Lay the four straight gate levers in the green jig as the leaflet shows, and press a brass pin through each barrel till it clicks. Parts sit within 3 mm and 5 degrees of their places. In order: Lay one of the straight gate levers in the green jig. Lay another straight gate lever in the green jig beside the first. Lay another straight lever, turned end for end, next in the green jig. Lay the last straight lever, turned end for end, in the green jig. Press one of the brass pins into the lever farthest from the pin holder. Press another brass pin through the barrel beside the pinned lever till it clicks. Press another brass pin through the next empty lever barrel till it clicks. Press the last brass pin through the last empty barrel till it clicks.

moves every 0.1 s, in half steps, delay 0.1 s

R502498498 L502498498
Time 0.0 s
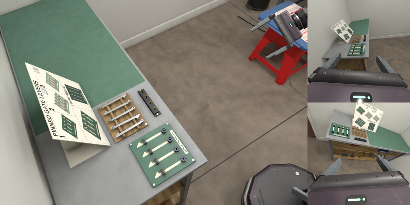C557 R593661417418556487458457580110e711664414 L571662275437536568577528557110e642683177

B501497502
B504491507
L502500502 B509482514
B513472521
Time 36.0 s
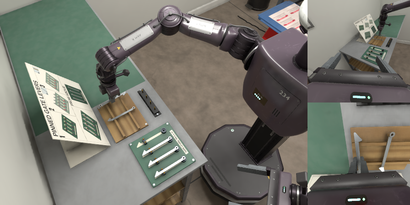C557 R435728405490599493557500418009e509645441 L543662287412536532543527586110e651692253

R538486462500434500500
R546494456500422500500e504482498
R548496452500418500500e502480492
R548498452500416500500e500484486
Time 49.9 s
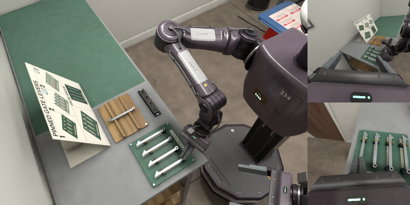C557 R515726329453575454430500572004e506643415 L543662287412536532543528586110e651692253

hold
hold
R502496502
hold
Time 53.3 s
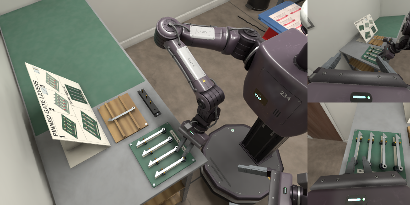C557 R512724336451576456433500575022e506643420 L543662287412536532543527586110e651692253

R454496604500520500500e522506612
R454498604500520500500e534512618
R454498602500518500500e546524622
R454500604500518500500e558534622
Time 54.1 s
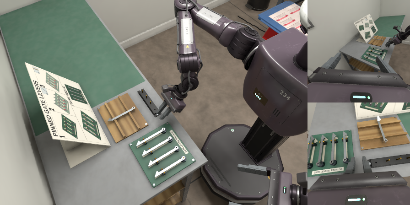C557 R491723381440575472457500590022e527654472 L543662287412536532543527586110e651692253

R456498598500518500500
R466498578500516500500
R478498554500510502500
R490498526
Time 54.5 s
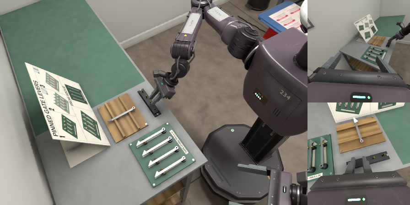C557 R483723399437575479469501595022e548663485 L543662287412536532543527586110e651692253

R498498508500502500500
hold
hold
hold
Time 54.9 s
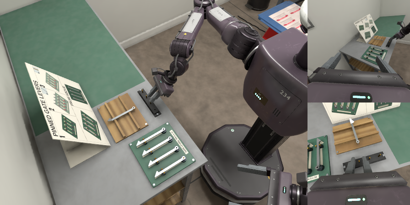C557 R482723401437575480470501595022e551664487 L543662287412536532543527586110e651692253

hold
R502498498
hold
hold
hold
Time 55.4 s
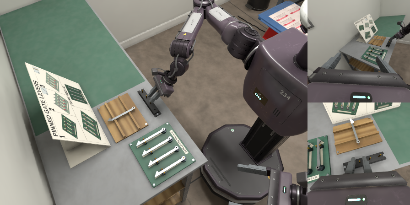C557 R482723401437575480470500595022e550664486 L543662287412536532543527586110e651692253

R498510500
R492520500
R492524500
R498520500
R502510500
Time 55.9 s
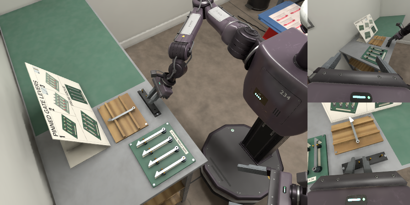C557 R480727401437575480470500595022e550664486 L543662287412536532543527586110e651692253

hold
hold
R502500500502500500478
hold
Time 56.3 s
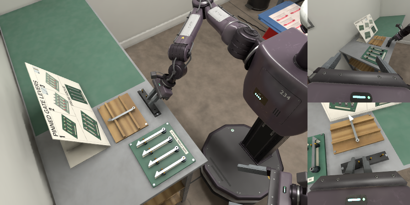C557 R480728401437575480470500595022e550664486 L543662287412536532543527586110e651692253

hold
hold
hold
hold
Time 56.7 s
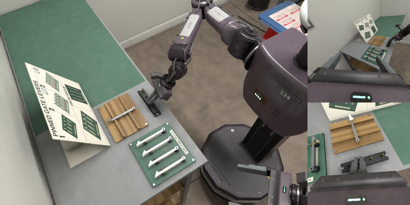C557 R480729401437575481470500595004e549663486 L543662287412536532543527586110e651692253

hold
hold
R500492500
R502484500
R502470498e496508498
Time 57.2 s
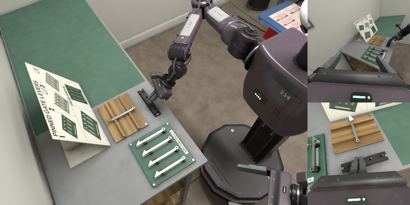C557 R480728401437575481470500595004e549663486 L543662287412536532543527586110e651692253

R506458494e490506496
R514458472498494500500e472486488
R526470448500490500500
R538484422500486500500
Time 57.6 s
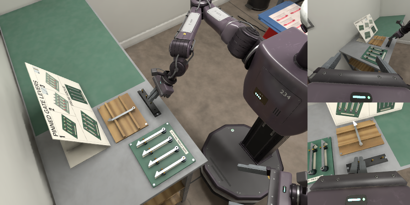C557 R482720397438575478467500595004e547663485 L543662288412536532543528586110e651692253

R544492408500482500500
R548500402500480500500
R548498402500480500500e412442410
R550498402500480500500e420446400
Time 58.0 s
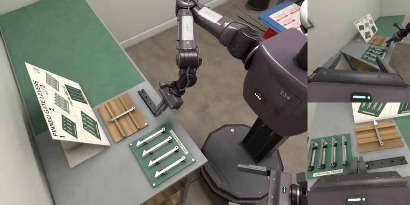C557 R491719376441575470455500589004e529653473 L543662287412536532543527586110e651692253

R548498404500482500500e430456392
R550500402500482500500e440462386
R548500404500480500500e454470384
R546502412500482500500e468478396
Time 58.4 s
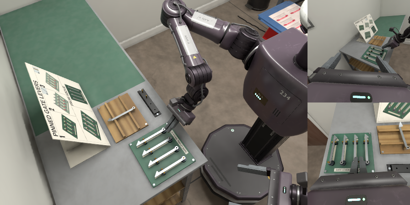C557 R502719355446575463443500582004e513643449 L543662287412536532543527586110e651692253

R540504424498484500500
R526506452498490500500
R512506480
hold
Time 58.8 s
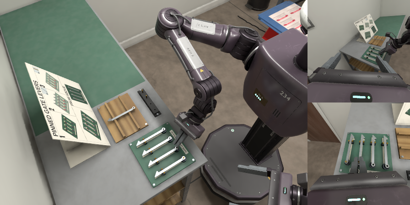C557 R508720341449575458436500577004e508640430 L543662287412536532543527586110e651692253

hold
hold
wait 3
R500500504
hold
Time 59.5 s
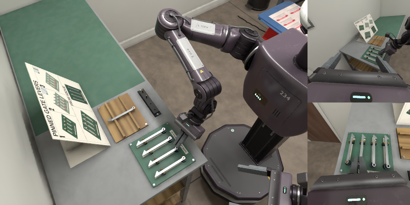C557 R509720340449575457436500577004e507640429 L543662287412536532543527586110e651692253

hold
hold
R502502502
R500506502
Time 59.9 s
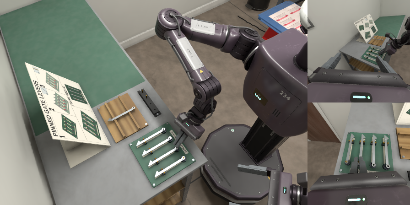C557 R508721341449575457436500577004e507640429 L543662287412536532543527586110e651692253

R500508502
R500508502
R502508502
R502510504
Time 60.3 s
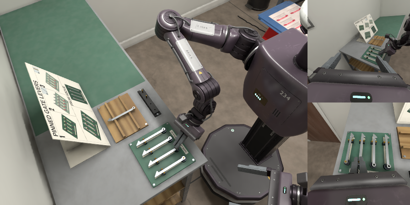C557 R508723341449575457436500577004e507641429 L543662287412536532543527586110e651692253

R502510502
R502510502
R502510502
R502510502
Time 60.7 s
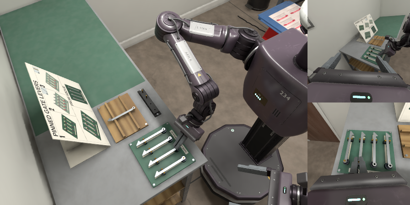C557 R508725341449575457436500577004e507643429 L543662287412536532543527586110e651692253

R502510502
R500508502
R502508502
R502510502
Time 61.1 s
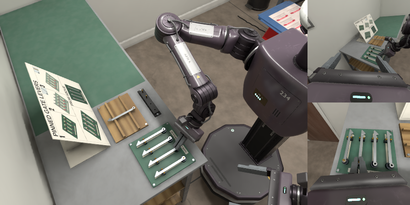C557 R508727341449575457436500577004e506644429 L543662287412536532543527586110e651692253

R502512502
R502516502
R500500502
R502498502
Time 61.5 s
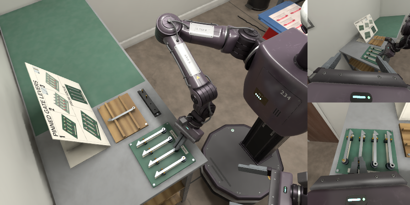C557 R508728341448574457436500577004e506645429 L543662287412536532543527586110e651692253

hold
hold
hold
hold
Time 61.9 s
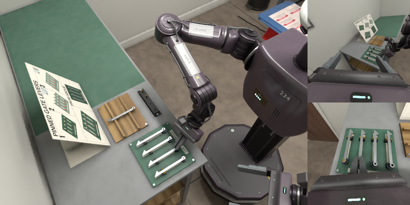C557 R508728341449575457436500577004e506645429 L543662287412536532543527586110e651692253

R502498502500500500518
hold
hold
hold
hold
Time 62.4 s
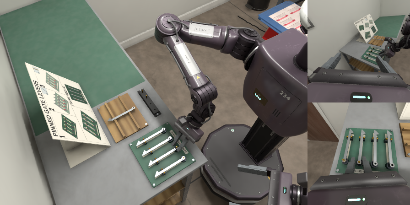C557 R508728341449575458436500577022e506645428 L543662287412536532543527586110e651692253

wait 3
R500488508
R494480518500502500500
R482480544500508500500
R468484570500514500500
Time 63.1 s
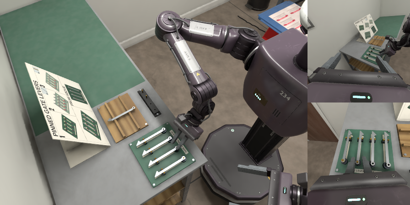C557 R507725343449575458437500577022e507644431 L543662287412536532543527586110e651692253

R460490590498516500500
R456496600498518500500e548522620
R454498602500520502500e558526612
R454498600500518502500e572536612
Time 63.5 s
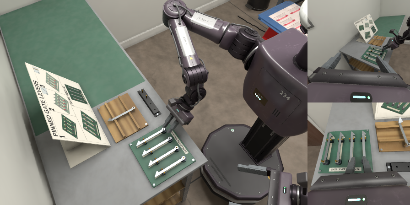C557 R498723363444575465447501585022e514647453 L543662287412536532543527586110e651692253

R456500600500518500500
R456498602500520500500
R454498602500520500500
R454498602500520502500
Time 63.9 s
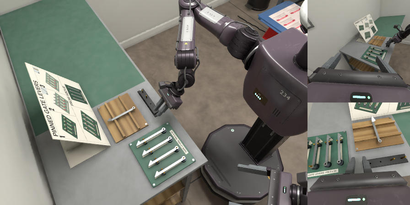C557 R488723385439575473460500592022e533656476 L543662287412536532543527586110e651692253

R456498600500520502500
R458498594500518500500e576540534
R468498572500514500500
R480500548500510502500
